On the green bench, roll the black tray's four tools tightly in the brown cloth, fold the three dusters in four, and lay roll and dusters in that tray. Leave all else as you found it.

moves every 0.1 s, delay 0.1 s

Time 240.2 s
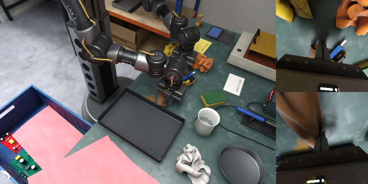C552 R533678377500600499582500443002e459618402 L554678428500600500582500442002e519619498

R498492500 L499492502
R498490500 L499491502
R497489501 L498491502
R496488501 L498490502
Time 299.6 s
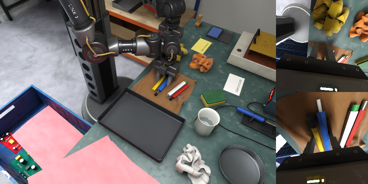C552 R530678409494599492582500442046e456619405 L538658449500600500581500442023e516621521

R501500500
R501500499500500500497
hold
hold
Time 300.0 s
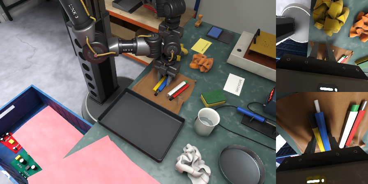C552 R530678409494599492582500442040e457619405 L538658449500600500581500442023e516621521

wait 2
R500500500500500500504
hold
R500500500500500500508
R500499500
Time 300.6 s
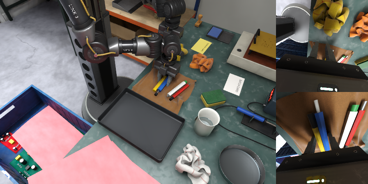C552 R530678409494599492582500442048e457619405 L538658449500600500581500442023e516621521

hold
R500496500
R499493500
R500491500
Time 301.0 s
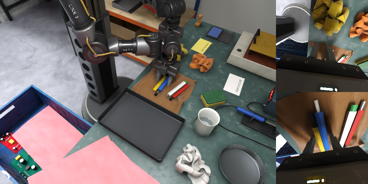C552 R530677409494599492582500442048e456619405 L538658449500600500581500442023e516621521

R500491500
R500492500
R501493500
R503494497500502500500
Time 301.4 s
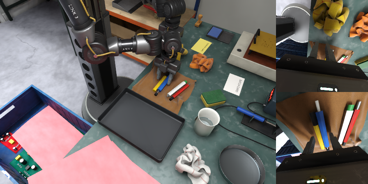C552 R530673409494599492582500442048e456619404 L538658449500600500581500442023e516621521

R506494495500504500500
R511495492500505500500
R515496489500506500500
R517496487500506500500
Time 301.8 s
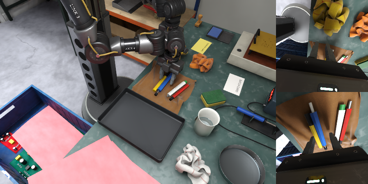C552 R533671406494599492578500438048e459618403 L538658449500600500582500442023e516621521

R517497488500505500500
R514499490500504500500
R512499492500504500500
R511500492499504500500
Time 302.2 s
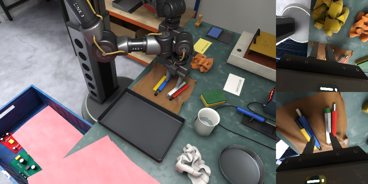C552 R540670401493599493573500432048e466616403 L538658449500600500581500442023e516621521

R511501493499503500500
R510502494500503500500
R509502495500503499500
R508503495500503499500
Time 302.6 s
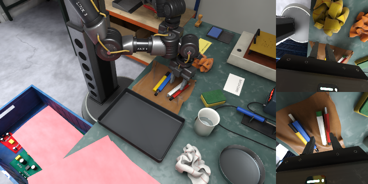C552 R545671398492599493570500428048e471614403 L538658449500600500581500442023e516621521

R508504495500503500500
R506503497
hold
hold
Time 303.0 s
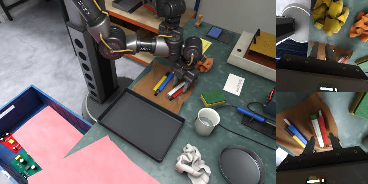C552 R547672396492599493567500426048e475612403 L538658449500600500581500442023e516621521

hold
hold
hold
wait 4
R499503500
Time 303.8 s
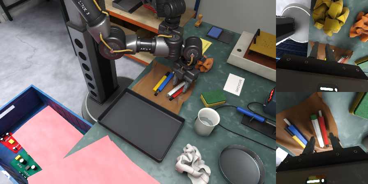C552 R547672396492599493568500426048e474612403 L538658449500600500581500442023e516621521

R499506501
R499507501500501500500e497501498
R499506501
R498506499
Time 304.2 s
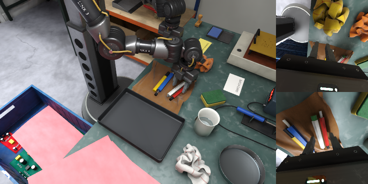C552 R547675397492599493567500426048e474613403 L538658449500600500581500442023e516621521

R500506500
R501505500
R501505500
R500505500
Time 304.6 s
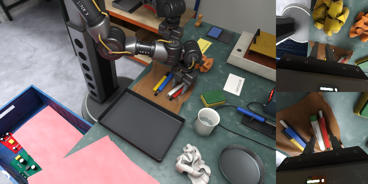C552 R547677397492599493567500426048e474612403 L538658449500600500582500442023e516621521

R499504500
R500502500
hold
hold
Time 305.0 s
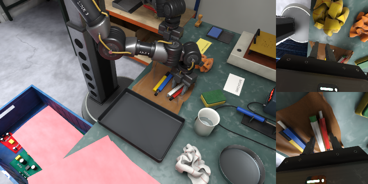C552 R547679397492599493567500426048e474612403 L538658449500600500581500442023e516621521

R500500500500500500497
hold
R500500500500500500497
hold
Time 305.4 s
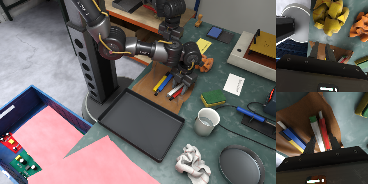C552 R547679397492599493567500426042e474612403 L538658449500600500581500442023e516621521

R500500500500500500497
hold
hold
hold
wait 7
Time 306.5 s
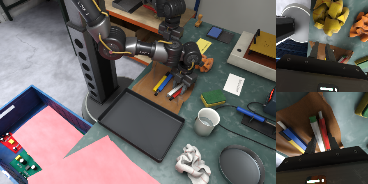C552 R547679397492599493567500426039e474612403 L538658449500600500581500442023e516621521

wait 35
R500499500500500500497
hold
hold
R499500500500500500497
hold
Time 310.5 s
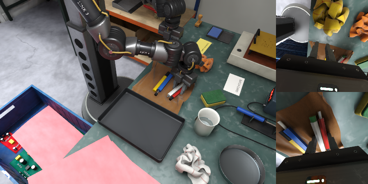C552 R547679397492599493567500426034e474612403 L538658449500600500581500442023e516621521

R500500500500500500497
hold
hold
R500501500500500500497
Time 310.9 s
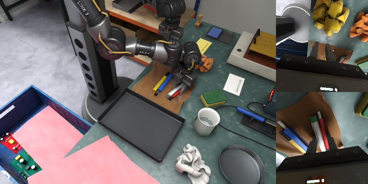C552 R547678397492599493567500426032e474612403 L538658449500600500581500442023e516621521

hold
hold
R500501500500500500496
hold
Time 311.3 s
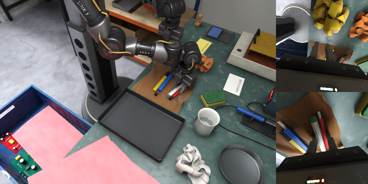C552 R547678397492599493567500426032e474612403 L538658449500600500581500442023e516621521

hold
hold
R499501500500500500507
hold
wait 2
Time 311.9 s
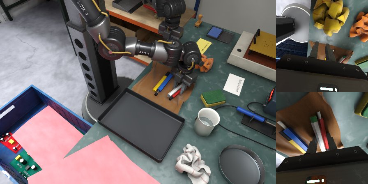C552 R547678397493599493567499426032e474612403 L538658449500600500582500442023e516621521

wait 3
R500501500
hold
hold
R500500500
R500499500
R500498500
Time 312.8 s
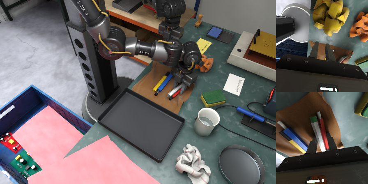C552 R547678397492599493567500426032e474612403 L538658449500600500581500442023e516621521

R499498500
R500497500
R500497500
R500497500
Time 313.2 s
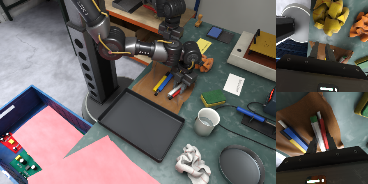C552 R547677397492599493567500426032e474613403 L538658449500600500581500442023e516621521

R500497500
hold
R500498500
hold
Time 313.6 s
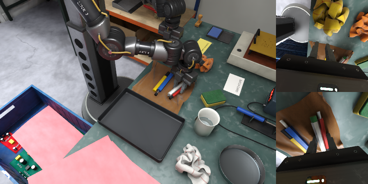C552 R547677397492599493567500426032e474613403 L538658449500600500581500442023e516621521

hold
hold
R500497501500499500500
R499493501
R498492501500499500500
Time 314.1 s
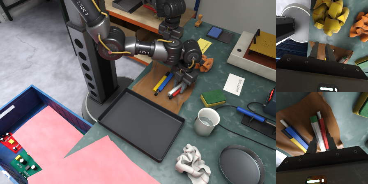C552 R547676397492599493567500426032e474613403 L538658449500600500581500442023e516621521

R497494501500499500500
R497495501500498500500
R497496502
R495497503500498500500
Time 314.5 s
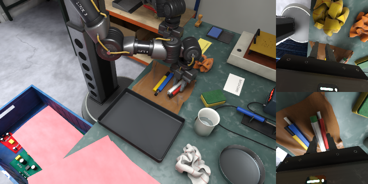C552 R546673397493599492569499428032e472613403 L538658449500600500581500442023e516621521

R494497504499497499500
R493498504499496498500
R491498505499496498500
R490499506499497499500
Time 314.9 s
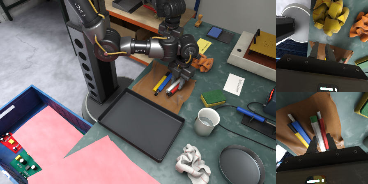C552 R543672399495599491572497431032e467615403 L538658449500600500581500442023e516621521

R490499507498497499500
R489499507499497499500
R489499507499496498500
R490500507499496498500
